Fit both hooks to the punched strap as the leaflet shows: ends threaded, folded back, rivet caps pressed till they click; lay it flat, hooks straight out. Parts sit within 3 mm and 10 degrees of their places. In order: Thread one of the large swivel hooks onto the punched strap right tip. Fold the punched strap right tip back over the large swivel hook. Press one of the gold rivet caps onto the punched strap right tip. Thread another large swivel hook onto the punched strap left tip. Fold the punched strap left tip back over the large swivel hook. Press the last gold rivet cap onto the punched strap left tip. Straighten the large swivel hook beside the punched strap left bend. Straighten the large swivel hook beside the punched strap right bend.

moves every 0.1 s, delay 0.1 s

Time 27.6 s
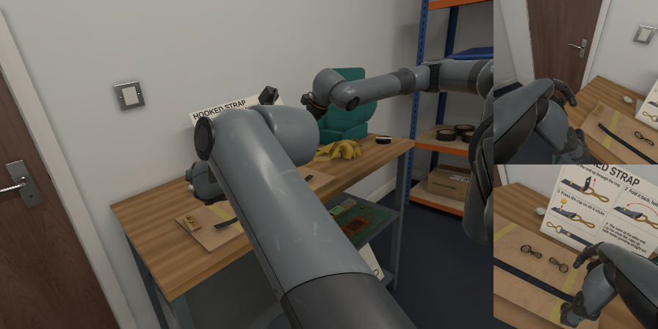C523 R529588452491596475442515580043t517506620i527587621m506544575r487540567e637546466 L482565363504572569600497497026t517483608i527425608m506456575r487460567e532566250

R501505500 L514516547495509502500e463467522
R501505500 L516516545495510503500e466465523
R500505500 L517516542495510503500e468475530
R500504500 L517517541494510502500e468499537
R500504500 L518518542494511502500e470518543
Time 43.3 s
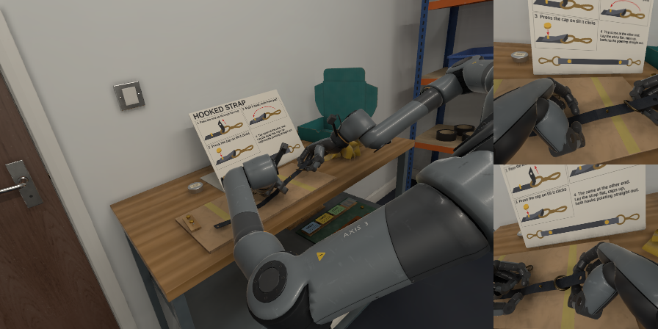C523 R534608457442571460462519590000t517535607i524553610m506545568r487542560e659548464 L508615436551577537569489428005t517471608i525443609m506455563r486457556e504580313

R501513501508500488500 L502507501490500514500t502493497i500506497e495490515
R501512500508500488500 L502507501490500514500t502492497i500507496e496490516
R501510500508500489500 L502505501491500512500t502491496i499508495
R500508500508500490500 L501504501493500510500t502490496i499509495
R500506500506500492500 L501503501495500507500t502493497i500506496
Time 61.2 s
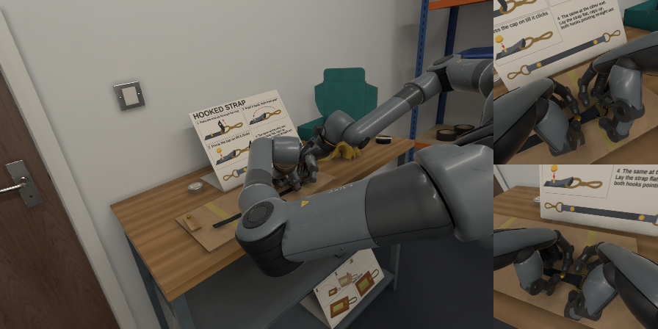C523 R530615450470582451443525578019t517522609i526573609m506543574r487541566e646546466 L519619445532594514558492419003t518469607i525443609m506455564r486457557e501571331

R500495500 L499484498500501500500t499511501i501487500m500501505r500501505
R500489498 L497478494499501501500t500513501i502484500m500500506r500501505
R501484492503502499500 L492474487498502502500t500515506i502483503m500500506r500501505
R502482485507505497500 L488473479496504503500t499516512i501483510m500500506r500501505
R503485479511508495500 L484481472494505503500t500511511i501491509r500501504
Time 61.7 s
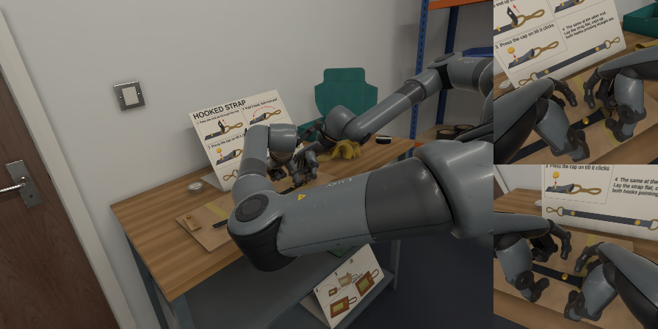C523 R530610449470584454445524580019t517522608i526571609m506543575r487541566e646544466 L516609441531594512556492418031t517487612i527422611m506456571r487459563e499566329

R504490475513510494500 L482489469492505503500t500504505i500494507m500500503r500501503
R504496473513510494500 L485497474492504502500t500500501
R503500473512510494500 L489501483494503501500t500500499
R503502478511509495500e467504497 L495502491496502500500
R502503484508506496500e474501497 L498501497e501503501
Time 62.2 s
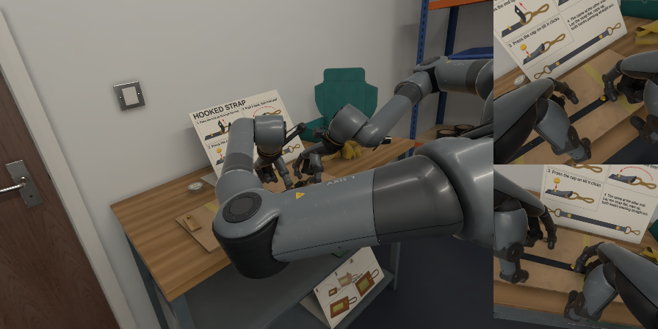C523 R532606436473594480462509592019t517522608i526571609m506543575r487541566e635545466 L508605428527596498551484416043t517494620i527413621m506456575r487460566e496560320

R502502491504503498500 Le501506502
R501502497
hold
hold
hold
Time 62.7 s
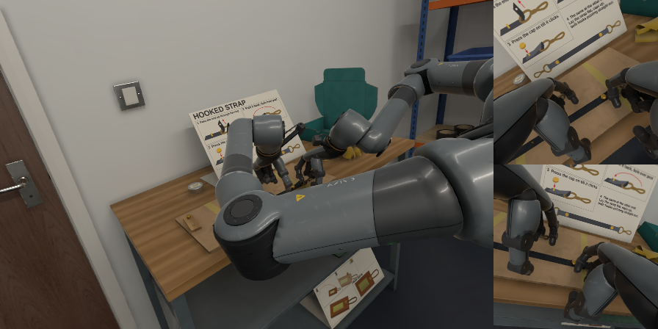C523 R533607434475596487466504594019t517522608i526571609m506543575r487541566e628546465 L508605427528596497551483415044t517494619i527413621m506456575r487460566e496561320

B508500509
B523501525
R498501500500500499500 B535501540
R494503501 B537502543
R496502500 L496503500 B530501534
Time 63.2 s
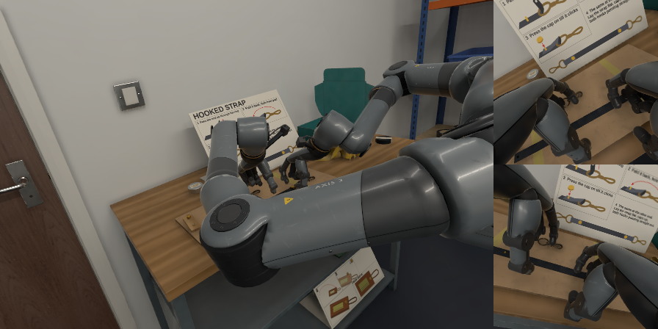C523 R517607433476596485459504591019t517522608i526571609m506543575r487541566e613545471 L494605425527596500557483420044t517494619i527413621m506456575r487460566e491561318

B515500517
R507497498 L507495498
R509496498
hold
hold
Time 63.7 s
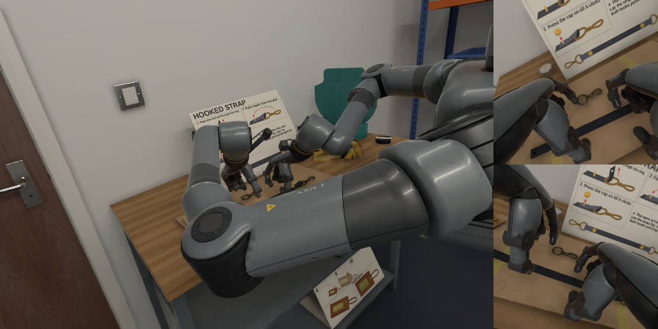C523 R510606432477596484455504589019t517522608i526571609m506543575r487541566e599545476 L487604423527596501561484422044t517494619i527413621m506456575r487460567e486561315

hold
hold
hold
hold
hold
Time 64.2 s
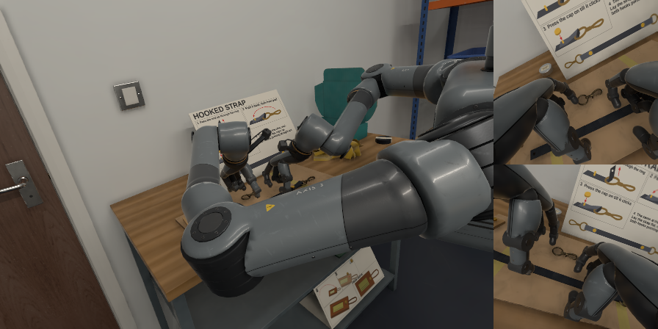C523 R509607432477596484455504589019t517522608i526571609m506543575r487541566e599546476 L486605423528596501561483423044t517494619i527413621m506456575r487460567e486561315

L498509507
L499517514500501500500
L500517514
L500513510
L500511505
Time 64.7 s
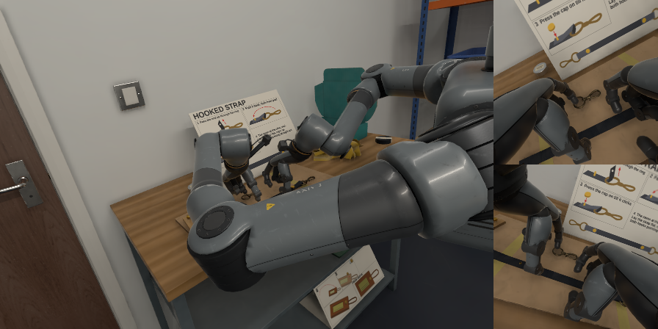C523 R509607432477596484455504589019t517522608i526571609m506543575r487541566e599546475 L485611427528596500560483422044t517494619i527413621m506456575r487460567e487563319

L500512501
L500511500
L501509500
L501505500
Li500499500
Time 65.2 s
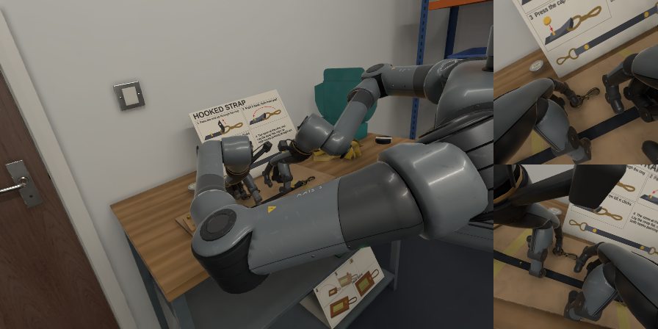C523 R509607432477596484455504589019t517522608i526571609m506543575r487541566e599545475 L485615428527596501560484422043t517494619i527414621m506456575r487460567e488565320

hold
hold
L492503492499501499500
L483502485498502499500
L479502483
L481502485i500499500
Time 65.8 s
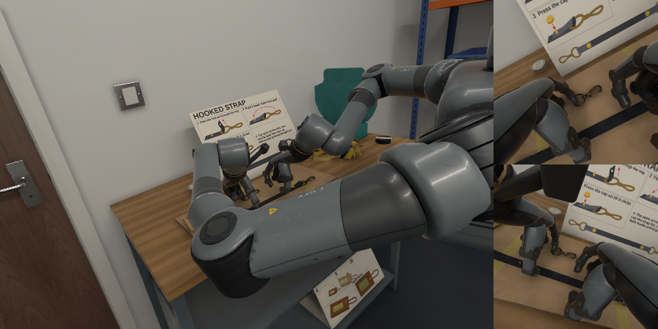C523 R509607432477596484455504589019t517522608i526571609m506543575r487541566e599546475 L482615426527596501559484421043t517494619i527414620m506456575r487460567e488565318

L482502486
L482502487i500499501
L481502487
L482503486
L482503486
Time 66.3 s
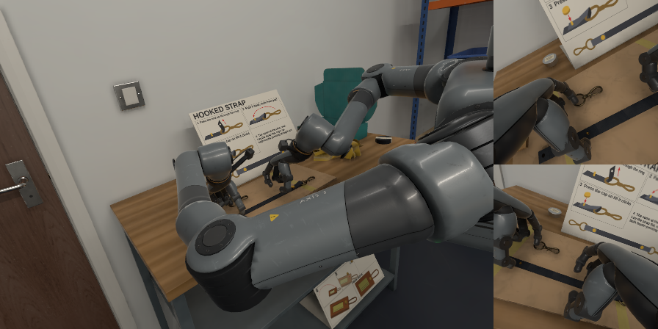C523 R509607432477596484455504589019t517522608i526571609m506543575r487541566e599545475 L473615419528596500559483421044t517494619i527413621m506456575r487460567e487564312

L484503486
L495503488
L508503491
L515503493
L518503494i500503500
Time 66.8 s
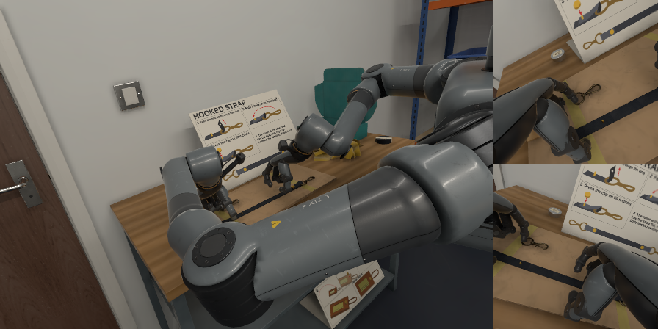C523 R509607432477596484455504589019t517522608i526571609m506543575r487541566e599545475 L468615413527596501559484421045t517494619i528410621m506456575r487460567e488564307

L518503497
L518503501i500504500
L517503506
L515503510i500503500
R500500501 L512502513
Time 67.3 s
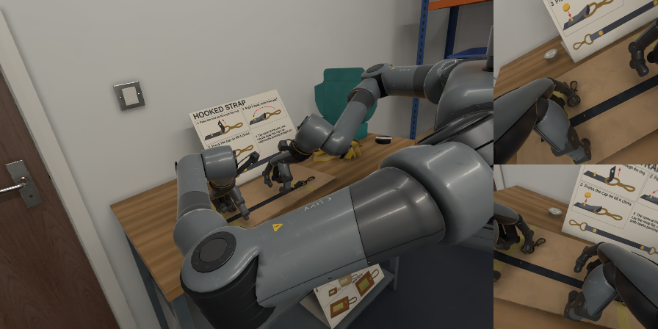C523 R509607432477596484455504589019t517522608i526571609m506543575r487541566e599545475 L477615413527596501560484421043t517494619i527414621m506456575r487460567e488564306

L509502514
L505502516i500498500
L501502517
L496502516i500496500
L493502513i501495501e501505515
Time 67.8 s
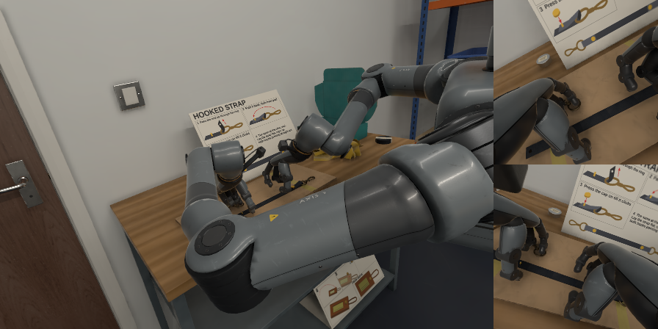C523 R509607432477596484455504589019t517522608i526571609m506543575r487541566e599545475 L481616421528596500559483421042t517494619i527417620m506456575r487460567e487564313

L495501508i501494501
L498500502
L499496500500499500500i501494500
L498493500501498499500
L495492501503494498500i500499500
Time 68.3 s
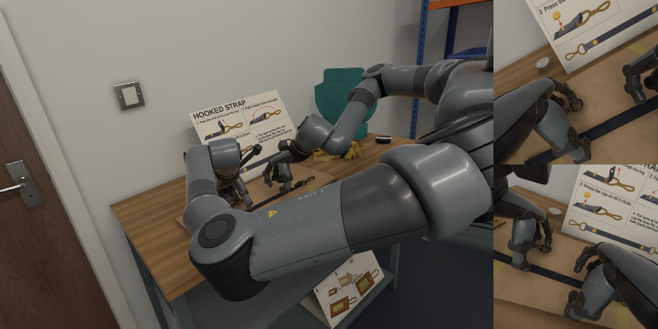C523 R509607432477596484455504589019t517522608i526571609m506543575r487541566e599546475 L479615424528596500559483421044t517494619i527412621m506456575r487460567e488565317

R500500499 L493493501506490496500i500502500
L491495500508487495500
L490497500508487495500i500502500
L492498501506489496500
L495498501504492497500
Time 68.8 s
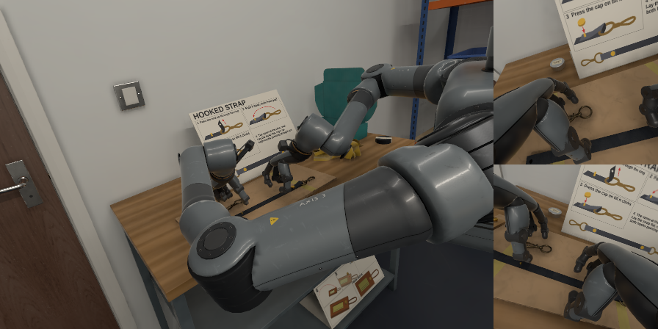C523 R509607432477596484455504589019t517522608i526571609m506543575r487541566e599546475 L475612425533593516572486432044t517494619i527413621m506456575r487460567e488566313

L497498500503496499500
hold
L500501500500500500500
hold
Lt500497497i500503496
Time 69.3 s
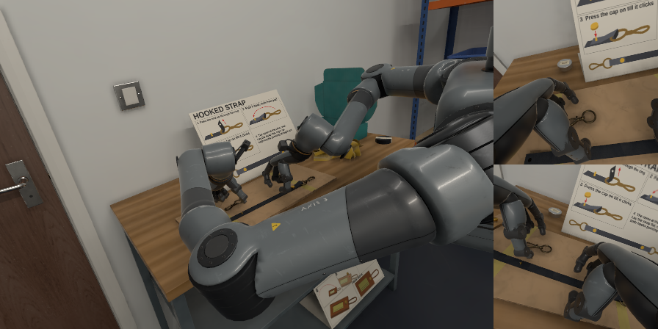C523 R509607432477596484455504589019t517522608i526571609m506543575r487541566e599546475 L473611426533591523577488437044t517494619i527413621m506456575r487460567e488567312

R497501499 L500501500500499500500t500491489i499508489
R494503498 L500503501500498500500t500488489i499511489
R491505497 L500505501500497500500t500489492i499511493
R489506497500501500500 L500505502500497500500t500490497i499510498
R488507497 L500506502500497500500t500489500i499511500
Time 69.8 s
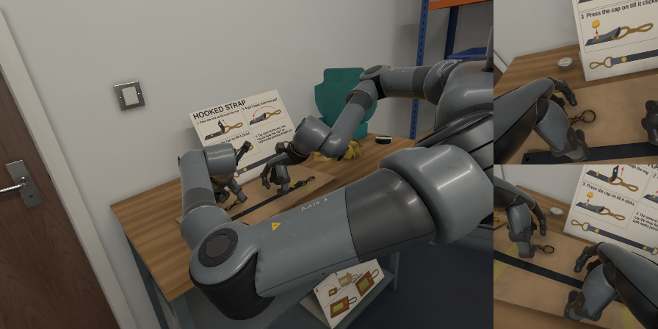C523 R506608431477596484455504589019t517522608i526571609m506543575r487541566e597547475 L473612426533591523578487439025t517482608i527425609m506456575r487460567e488567312

R488507497 L499506502500496501500t500499500i500501500
R488507496 L499507502500496500500t501498499i500501498m500500497r500500498
R487506496 L500507502500496500500t500502500i500503500m500501500r500500501
R487506497500501500500 L500507502500496500500t500498500m500500501r500500501
R488506496 L500505502500497500500t500497501r500500501
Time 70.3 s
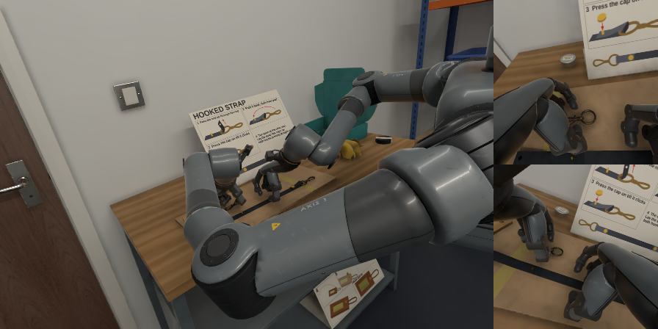C523 R499612429477596484455504589019t517522608i526571609m506543575r487541566e590550472 L473616427531592526582488444014t518475607i526433608m506456573r487460566e489568313

R490506497 L500504501500498500500t500496500
R491505498 L500503501500498501500t500500499i500502499
R494504500 L499503501t500498498i500504498m500500498r500500498
R496504503 L497503502500499500500t500499500i500501500m500501500r500499500
R498504502e498499499 L498504501t500499500i500501500m500500499r500500499
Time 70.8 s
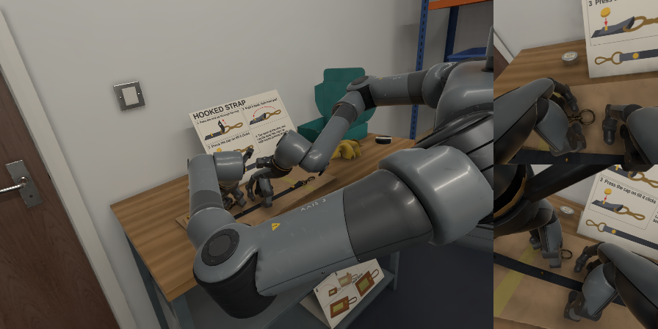C523 R494615428477596484456504590019t517522608i526571609m506543575r487541566e586552469 L473618428529592527584488448009t518473607i525438608m506456575r487460566e489569314

R499504500 L500504501t500499501i500498501m500500501r500500501
R500504500 L500504500
R501504500 L500503500
Li500498501
L500503500
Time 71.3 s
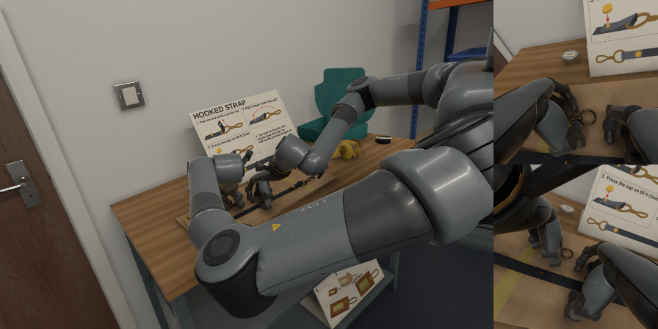C523 R493617429477596484456504590019t517522608i526571609m506543575r487541566e585553469 L472620428529592527585488448007t518471607i525438608m506456575r487460567e489570315

Li500498501
Lt499500500
Rt500503500i500497500 Lt500498500i500501501
R499502500t500505500i499495500 Lt500495500i500504500
L500502500
Ri500496500 Li500505500
R500501501i500496500 Li499504500
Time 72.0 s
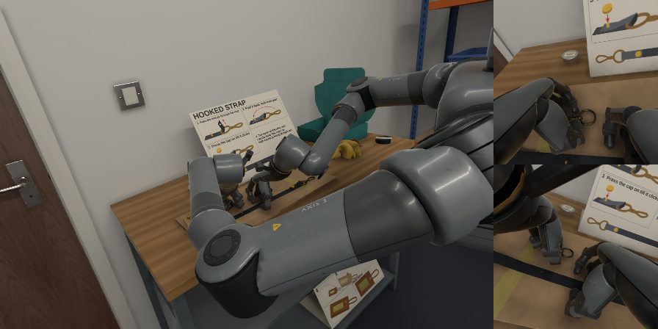C523 R493617429477596484456504590013t517526607i526567609m506543575r487541566e585553469 L472620428529592527585488448002t518467607i525441608m506456575r487460567e489570315

Rt500502500i500496500 Lt499498500i499504500
Rt500502500i500496500 Lt499497500i499504500
Rt500503500i500496500 Li499504501
Rt500503500i500496500 Lt500501500i500500499
Rt500503500i500496500 Lt500498499i500502498m500500499r500500499
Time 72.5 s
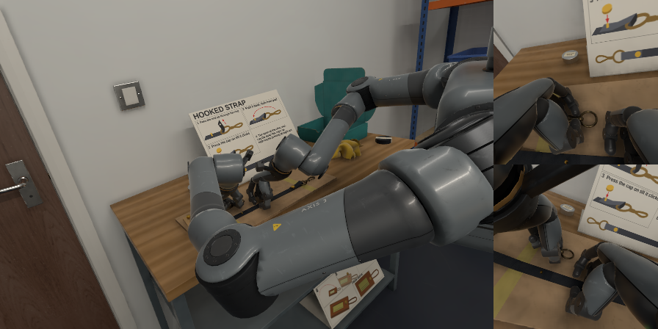C523 R494617429477596484456504590007t518529607i525560609m506543575r487541566e585553469 L472620428529592527585488448000t517465607i525446609m506456575r487460567e489570315

R499502500t500503500i500496500 L500502500m500500497r500500497
Rt499499500i500499500 Lt500496499i500503499
R500502500t500503499i500497498m500500499r500500499 Li500504499m500500497r500500497
Rt501507498i500494496m500500497r500500497 L499502500i500503499m500500497r500500497
R500501500t501509497i499492495 Li500504498m500500497r500500497
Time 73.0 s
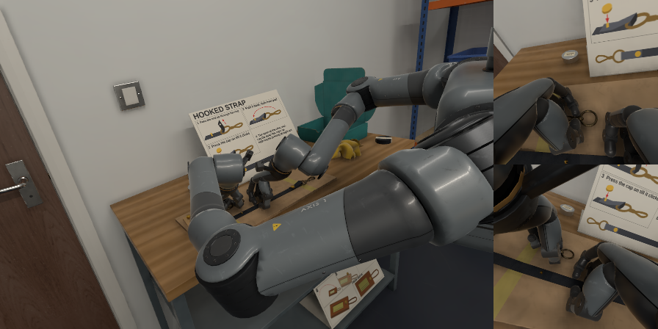C523 R493617429477596484456504590005t518530607i525558609m506543574r487541566e585553469 L472620428529592527585488448000t517465607i525447609m506456571r487460563e489570315

Rm500500497r500500497 Lm500500497r500500497
Rt501510496i499490495m500500497r500500497 Lt501495498m500500497r500500497
Rm500500497 Lm500500497
Rm500500497r500500497 Lm500500497r500499498
hold
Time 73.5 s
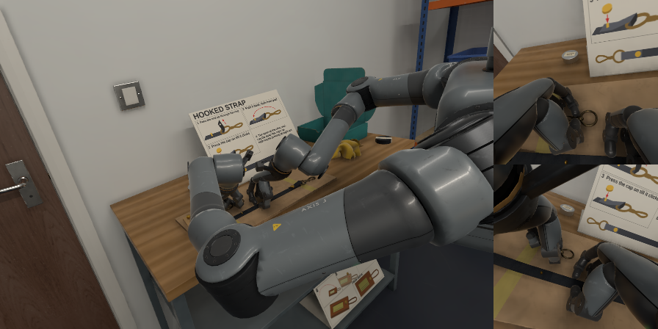C523 R494617429477596484456504590005t518530607i525558609m506544569r487541561e585553469 L472620428529592527585488448000t518465607i525447608m506456566r487460559e489570315

R500501500500500501500m500500497r500501497 L499498499m500499498r500499499
R500500500499500502500 L498491499501500499500
R500499501497500504500m500500497r500501498 L495483496503501497500r500499499
R500496501494500508500 L490479489505501494500t500497499i500502499m500500501r500499500
R501494501492500512500t501507498i499493496m500501498r500501499 L483480481506501492500t500498499m500501502r500500502
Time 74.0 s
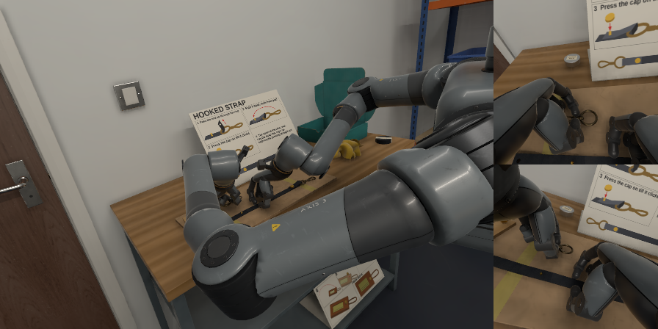C523 R493617429473594481456505590005t517530607i525558609m506544565r487542557e587553470 L471615427532590529584487447000t518465607i525447609m506455564r487458557e489568313

R502493501491500514500t501505498i500495497r500501499 L477482475507502490500m500501503r500501503
R502492501490500514500m500501499e526506509 L475484472509502489500
R502492502489500515500t501506498i499494497e527506508 L474485472509502489500t501497499i500503499
R503493502489500515500t501505498i500495497 L476485472509502489500t501496499
R503493503489500514500t501506498i499494497 L481485472509502489500t501497499m500500499r500499499
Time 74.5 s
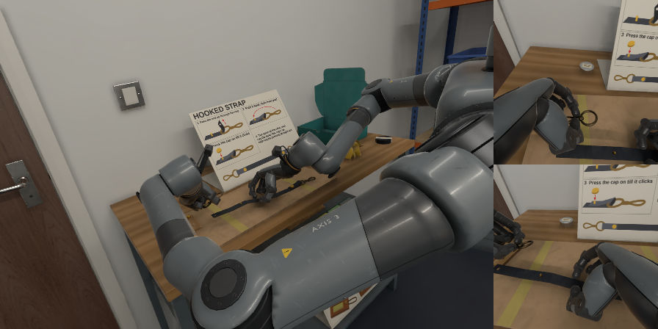C523 R493613429449579466454509588005t517530608i525558609m506545564r486543556e600557474 L458605414549577541580479443000t517465607i525447609m506456567r487459560e491569301

R503493502490500514500t501507497i499493496 L488485472508502489500i500503498
R503494502491500513500t501509497i499492496e525520499 L494485472508502489500t501496498i500504497r500499498
R503495502493500510500t502510496i500491495e522521497 L499487476508502491500m500499498
R502497502496501506500t502511495i499490494e515518496 L500491483506502493500r500500498
R501498501498501503500t502509496i499491495 L500495491503501496500
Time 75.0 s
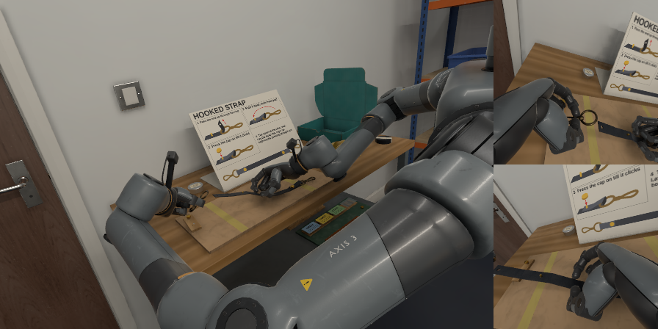C523 R494609430434560455452513587005t517530608i525558609m506545564r486543556e613566475 L455597400563560550574474437000t518465607i525446609m506455565r487457558e495573292

Rt501506498i499494497 L500498497501501498500m500500499
Rt501505498i499495497 Lt500498499i500502499m500500501r500500501
L500500500m500501502r500501502
R500500500 Lm500501503r500501503
L504501503500501500500m500501503
